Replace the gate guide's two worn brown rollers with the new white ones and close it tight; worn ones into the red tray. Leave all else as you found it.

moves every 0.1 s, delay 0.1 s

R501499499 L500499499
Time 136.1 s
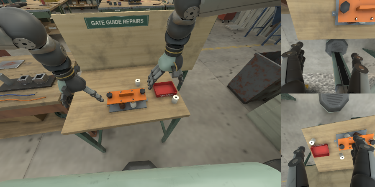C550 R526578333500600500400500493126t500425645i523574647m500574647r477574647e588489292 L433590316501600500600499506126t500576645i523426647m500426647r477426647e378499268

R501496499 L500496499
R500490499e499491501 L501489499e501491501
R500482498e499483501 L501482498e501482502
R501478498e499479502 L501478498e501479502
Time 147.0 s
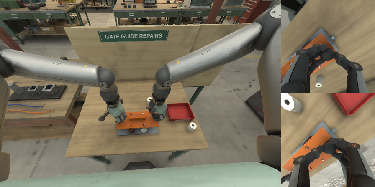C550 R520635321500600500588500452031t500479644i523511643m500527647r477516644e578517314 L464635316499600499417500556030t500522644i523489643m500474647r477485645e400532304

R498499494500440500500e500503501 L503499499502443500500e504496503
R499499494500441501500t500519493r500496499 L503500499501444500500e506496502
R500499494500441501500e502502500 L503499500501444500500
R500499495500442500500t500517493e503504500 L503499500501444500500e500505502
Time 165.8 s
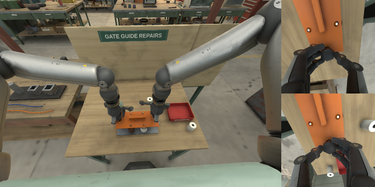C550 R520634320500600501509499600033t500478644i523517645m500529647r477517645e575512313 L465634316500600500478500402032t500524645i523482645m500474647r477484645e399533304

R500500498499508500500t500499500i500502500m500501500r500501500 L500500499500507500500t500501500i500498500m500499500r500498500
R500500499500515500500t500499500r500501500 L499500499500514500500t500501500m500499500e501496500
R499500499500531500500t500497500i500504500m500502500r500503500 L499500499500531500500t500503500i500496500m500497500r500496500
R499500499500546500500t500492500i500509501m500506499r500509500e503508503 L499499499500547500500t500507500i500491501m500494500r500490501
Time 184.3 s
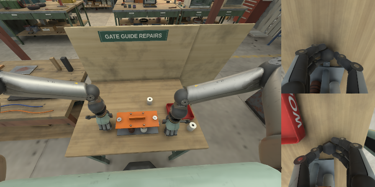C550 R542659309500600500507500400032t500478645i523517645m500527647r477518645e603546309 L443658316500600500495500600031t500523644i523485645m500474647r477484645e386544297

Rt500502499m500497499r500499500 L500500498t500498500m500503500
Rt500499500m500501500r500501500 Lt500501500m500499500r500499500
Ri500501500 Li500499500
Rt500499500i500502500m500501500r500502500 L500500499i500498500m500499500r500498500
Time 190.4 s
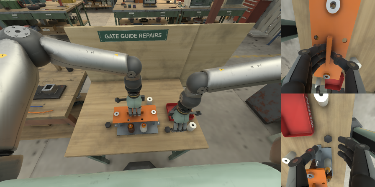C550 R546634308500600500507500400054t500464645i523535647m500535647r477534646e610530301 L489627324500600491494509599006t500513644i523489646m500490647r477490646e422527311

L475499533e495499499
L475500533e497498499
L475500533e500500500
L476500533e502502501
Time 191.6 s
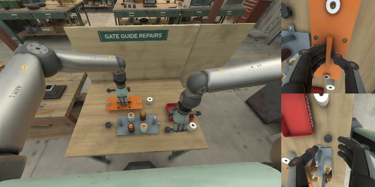C550 R546634308500600500507500400054t500464645i523535647m500535647r477534646e611530301 L468648354501600491494509599006t500513644i523489646m500490647r477489646e421540313

L500507499
L500501498
hold
hold
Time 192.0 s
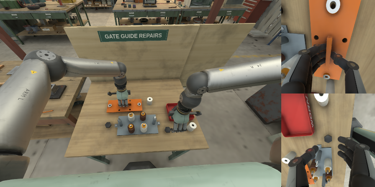C550 R546634308500600500507500400054t500464645i523535647m500535647r477534646e611530301 L468654354501600491494509599006t500513644i523489646m500490647r477490646e422544313

hold
L499497499
hold
L499501499499501500500
L499505499
L500508499499500500500
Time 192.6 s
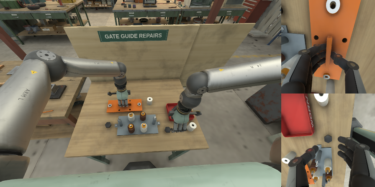C550 R546634308500600500507500400054t500464645i523535647m500535647r477534646e611530301 L468655354501600490495510599006t500513644i523489646m500490647r477489646e423545314

L499507499499499500500
L499503499499500500500
hold
hold
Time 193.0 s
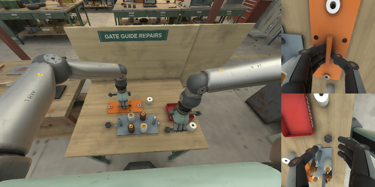C550 R546634308500600500507500400054t500464645i523535647m500535647r477534646e611530301 L468658354501599489494511599006t500513644i523489646m500490647r477489646e425547314

R496487499 L499499498t500483492i500509496m500511496r500510496
R490476499 Lt500494498i500503499m500504499r500503499
R473481499499500500500 Lt500501500i500499500m500499500r500499500
R455493499 L499499499
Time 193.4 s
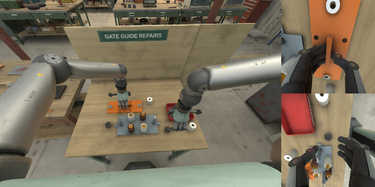C550 R544629308500600500506500400054t500464645i523535647m500535647r477534646e610527301 L468658354501599489495511599007t500514644i523489646m500489647r477489647e424547314

R447502500499500499500e446496533 Li500499500m500499500r500499500
R445506500498500500500e442500529 L499497499t500500499i500499500m500499500r500499500
R446507499 L498485498t500503500i500497500m500497500r500497500
R447507499499500500500 L497472495t500508500i500492500m500491499r500492500
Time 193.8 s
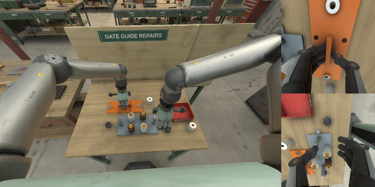C550 R523629308500600498506498400054t500464645i523535647m500535647r477534646e588525313 L468658354501599489495511599010t500515644i523487647m500487648r477487647e425547314

R448507499499500500500 L489468481501500500500t500511500i500490500m500489499r500490500
R447508499 L478470468502500500500t500512501i500489500m500488500r500488500
R447508499499500501500 L470477459503500500500t500512501i500489500m500489500r500488500e453478483
R451507499 L470482457503500500500t500512500i500488500m500489500r500488500
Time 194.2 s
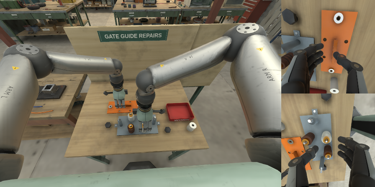C550 R500632308501600496506496400054t500464645i523535647m500535647r477534646e564529320 L462645347500600491495509599030t500525645i523478647m500477647r477478647e412537310

R463505499 L470484457503500500500t500509500i500491500m500491500r500491500
R476503499500500500500e475502499 L471484457503500500500
R489501500 L472484457502500501500
L474485459502500501500t500501500
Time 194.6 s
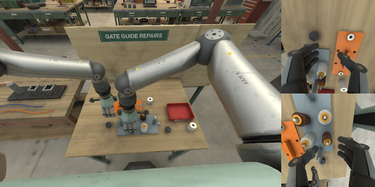C550 R483635308501600495506495400054t500464645i523535647m500535647r477534646e548532321 L450638329501600497495503600052t500536645i523466647m500466647r477466647e393530300

R502499499500500501500 L480489468502500500500
R502499499 L486492477
L493496489e494496493
hold
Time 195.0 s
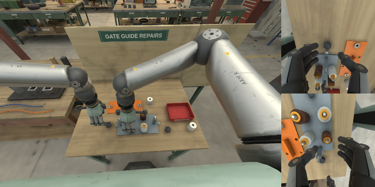C550 R482635309500600495506495400054t500464645i523535647m500535647r477534646e548532321 L440633316501600500494500600053t500536645i523466647m500465647r477465647e380528289

hold
L502499499
hold
hold
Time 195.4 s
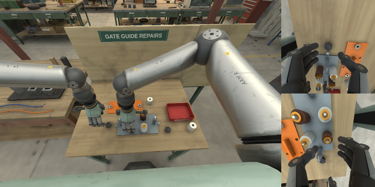C550 R482635309500600495506495400054t500464645i523535647m500535647r477534646e548532321 L439633315500600500495501600053t500536645i523466647m500465647r477465647e379527288

R502499499
R503499499 L502498499
hold
L502499499
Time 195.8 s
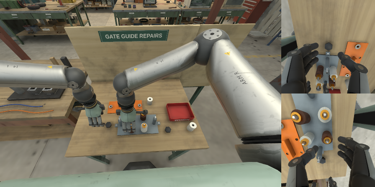C550 R483635309500600495506495400054t500464645i523535647m500535647r477534646e548532321 L439633315500600500494500600053t500536645i523466647m500465647r477465647e380527289

hold
hold
R502513501
R504526502
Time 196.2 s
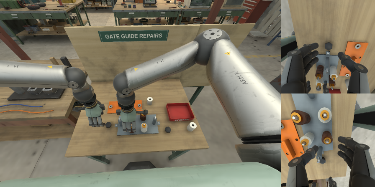C550 R483636309500600495506495400054t500464645i523535647m500535647r477534646e548532321 L439633315500600500495500600053t500536645i523466647m500465647r477465647e380527289

R503529501
R502525500
R501519499
R501513498
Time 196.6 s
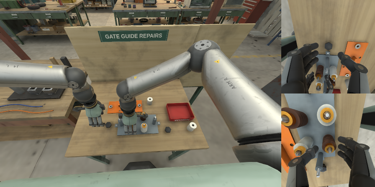C550 R484648310501600494506494400054t500464645i523535647m500535647r477534646e547540322 L439633315500600499495501600053t500536645i523466647m500465647r477465647e380527288

R501506499
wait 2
Rt500502500i500498500m500498500r500499500
R501498499t500505500i500495500m500495500r500495500
Rt500508500i500491500m500492500r500492500
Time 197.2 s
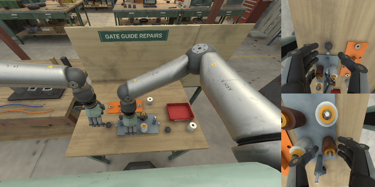C550 R484651310500600495506495400052t500465645i523534647m500534647r477534646e546542322 L439633315500600500495501600053t500536645i523466647m500465647r477465647e380527289

R501500499t500511500i500489500m500490500r500489500
Rt500502500i500499500m500499500r500499500
Rt500507498i500499499m500497499r500499500
Rt500515495i500495498m500492498r500496499
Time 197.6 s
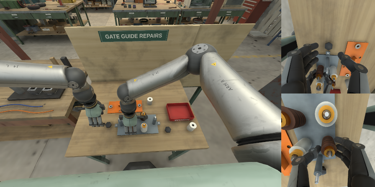C550 R484651310500600495506495400041t500472645i523526647m500530647r477526646e546542322 L439633315500600500495500600053t500536645i523466647m500465647r477465647e380527289

Rt500521492i500490497m500488497r500491497
Ri500492498m500487497
Rt500519493i500491498m500481496r500491498
Rt500519493m500478495
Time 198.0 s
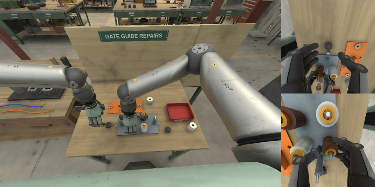C550 R484651310500600495506495400036t500477643i523518644m500531647r477520644e546542322 L439633314500600499495501600053t500536645i523466647m500465647r477465647e380527288

hold
R501496498i500496499m500479495
R501485498t500519493i500497499m500480495r500495499
R501471498
R501459498t500518494i500498500m500481495r500496499e505472497
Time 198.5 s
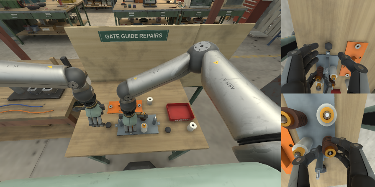C550 R484646309500600495506495400036t500476643i523517644m500530647r477519645e547541322 L439633314500600499495501600053t500536645i523466647m500465647r477465647e380527288

R503452499t500517495
R514455504
R528464510t500516495m500482496
R541479515t500515495i500498499r500497499
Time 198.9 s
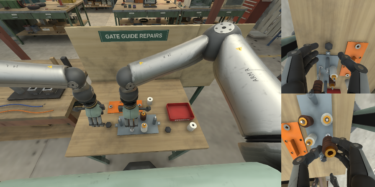C550 R488628311500600495506495400036t500476644i523517645m500530647r477519645e553528321 L440633315500600500495500600053t500536645i523466647m500465647r477465647e380527289

R548491517t500514495i500499499m500483496
R551496517t500513496e547495492
R550497517i500499500r500498499e544495489
R549498517t500512496e543497487
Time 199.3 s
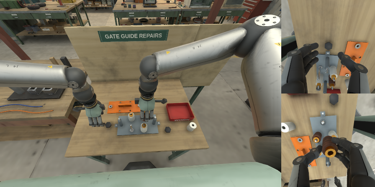C550 R510623320500600495506495400036t500476644i523518645m500530647r477520645e578523316 L439633315500600499495501600053t500536645i523466647m500465647r477465647e379527288

R549499516e541500486
R550501517e538503485
R550504517e536504484
R549508517e532506484
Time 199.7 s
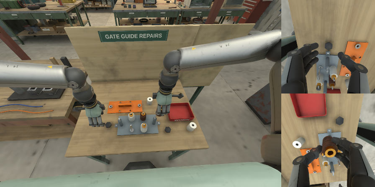C550 R529624326500600494506494400037t500476644i523518645m500530647r477520645e592523312 L439633315500600500495500600053t500536645i523466647m500465647r477465647e379527289

R547511516e530507484
R547513516501499499500
R547514516
R547514516
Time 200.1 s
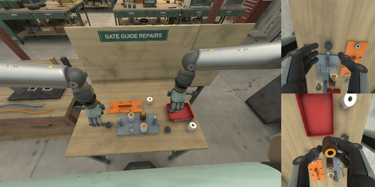C550 R550629334500600495507495400037t500476644i523518645m500530647r477520645e606526304 L439633315500600500495501600053t500536645i523466647m500465647r477465647e379527288

R548515517
R545514515e513507490
R541513514e510506492
R532511511e508506494
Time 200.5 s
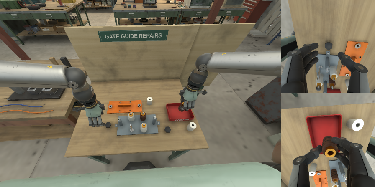C550 R570636342500600494507494400037t500476644i523518645m500530647r477520645e614531298 L439633315500600500495500600053t500536645i523466647m500465647r477465647e379527288

R521508506e502505499
R510504503
hold
hold
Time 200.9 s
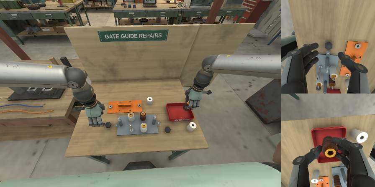C550 R579640345500600495507495400037t500476644i523518645m500530647r477520645e617533296 L439633315500600500495500600053t500536645i523466647m500465647r477465647e379527288

hold
hold
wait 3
R498498499
hold
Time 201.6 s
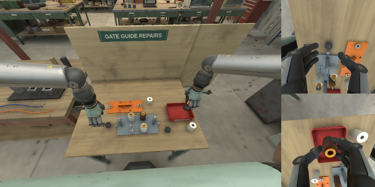C550 R579640345501600495507495400037t500476644i523518645m500530647r477520645e617533296 L439633315500600499495501600053t500536645i523466647m500465647r477465647e379527288

hold
R499499499
Rt500511497i500498499r500498500
R499500498
R499509496e500509502
